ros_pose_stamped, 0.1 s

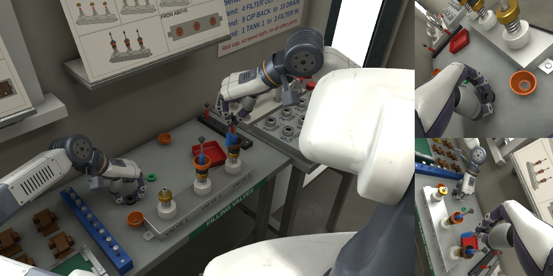R 534 48 1053, 24 6 -97, 20 97 11, 0, tips 15 41 124, 24 51 125, 6 53 125, -10 42 60, -21 40 54. L 536 310 815, -1 0 -100, -47 88 0, 23, tips 15 -24 124, 23 -62 125, 6 -62 125, -10 -43 56, -22 -42 51. Base. Camera -88 152 1484, 79 -6 -61, -8 -100 0
right_pose: {position: {x: 0.5335, y: 0.0481, z: 1.0528}, orientation: {x: 0.106, y: 0.986, z: 0.041, w: 0.119}}
right_gripper: {position: 0.0000}
right_thumb: {thumb_x: 0.0152, thumb_y: 0.0409, thumb_z: 0.1244}
right_index: {index_x: 0.0237, index_y: 0.0511, index_z: 0.1254}
right_middle: {middle_x: 0.0059, middle_y: 0.0530, middle_z: 0.1254}
right_ring: {ring_x: -0.0098, ring_y: 0.0418, ring_z: 0.0598}
right_little: {little_x: -0.0211, little_y: 0.0400, little_z: 0.0542}
left_pose: {position: {x: 0.5361, y: 0.3096, z: 0.8153}, orientation: {x: 0.245, y: -0.970, z: 0.001, w: 0.004}}
left_gripper: {position: 0.0234}
left_thumb: {thumb_x: 0.0153, thumb_y: -0.0237, thumb_z: 0.1241}
left_index: {index_x: 0.0235, index_y: -0.0621, index_z: 0.1251}
left_middle: {middle_x: 0.0064, middle_y: -0.0620, middle_z: 0.1252}
left_ring: {ring_x: -0.0099, ring_y: -0.0429, ring_z: 0.0559}
left_little: {little_x: -0.0220, little_y: -0.0416, little_z: 0.0507}
base: {forward: 0.0000, left: 0.0000, turn_left: 0.000}

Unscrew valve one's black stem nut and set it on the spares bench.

right_pose: {position: {x: 0.5334, y: 0.0480, z: 1.0528}, orientation: {x: 0.106, y: 0.986, z: 0.041, w: 0.119}}
right_thumb: {thumb_x: 0.0159, thumb_y: 0.0450, thumb_z: 0.1230}
right_index: {index_x: 0.0229, index_y: 0.0488, index_z: 0.1246}
right_middle: {middle_x: 0.0058, middle_y: 0.0508, middle_z: 0.1243}
right_ring: {ring_x: -0.0100, ring_y: 0.0420, ring_z: 0.0592}
right_little: {little_x: -0.0207, little_y: 0.0399, little_z: 0.0542}
left_pose: {position: {x: 0.5362, y: 0.3099, z: 0.8146}, orientation: {x: 0.246, y: -0.969, z: 0.000, w: 0.003}}
left_gripper: {position: 0.0276}
left_thumb: {thumb_x: 0.0153, thumb_y: -0.0207, thumb_z: 0.1241}
left_index: {index_x: 0.0235, index_y: -0.0652, index_z: 0.1251}
left_middle: {middle_x: 0.0064, middle_y: -0.0650, middle_z: 0.1252}
left_ring: {ring_x: -0.0100, ring_y: -0.0415, ring_z: 0.0559}
left_little: {little_x: -0.0217, little_y: -0.0416, little_z: 0.0506}
base: {forward: 0.0000, left: 0.0001, turn_left: 0.000}
